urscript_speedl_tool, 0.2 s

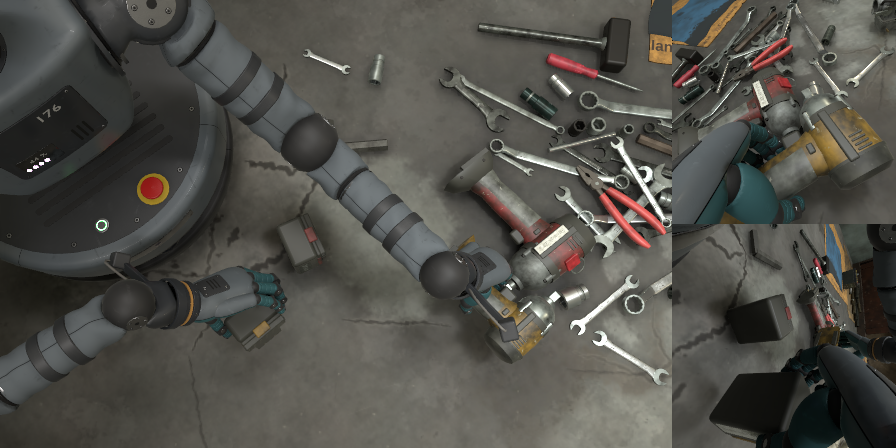R -143 959 49, 26 87 -41, 74 10 67, 70, tips 17 6 125, 21 91 125, 4 91 125, -12 90 122, -27 87 109. L 219 1007 77, -1 94 -34, -76 -23 -61, 46, tips 16 -20 124, 20 -84 125, 3 -78 126, -13 -75 121, -26 -77 109. Camera 1114, -1 98 19, 100 1 0

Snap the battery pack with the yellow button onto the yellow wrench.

speedl(in_tool([-0.032, 0.009, -0.058, 0.24, -0.31, -0.54]), a=5) # right
rq_move(109) # right
set_thumb([0.000, 0.000, 0.000]) # right
set_index([0.000, 0.000, 0.000]) # right
set_middle([0.000, 0.000, 0.000]) # right
set_ring([0.000, 0.000, 0.000]) # right
set_little([0.000, 0.000, 0.000]) # right
speedl(in_tool([0.015, 0.047, -0.078, 0.01, 0.03, -0.09]), a=5) # left
rq_move(174) # left
set_thumb([0.000, 0.000, 0.000]) # left
set_index([0.000, 0.000, 0.000]) # left
set_middle([0.000, 0.000, 0.000]) # left
set_ring([0.000, 0.000, 0.000]) # left
set_little([0.000, 0.000, 0.000]) # left
